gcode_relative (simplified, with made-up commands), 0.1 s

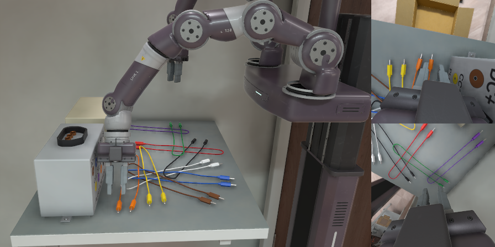R 374 -312 235, 3 4 -100, 72 -70 0, 25. L 553 209 52, 1 36 -93, 100 -2 0, 25. Base. Camera 465 989 524, -10 -93 -34, -99 10 4

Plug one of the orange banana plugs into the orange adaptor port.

T2 G91 G1 X-0.4 Y-1.2 Z-2.3 A0.0 B0.0 C0.2 S24.9
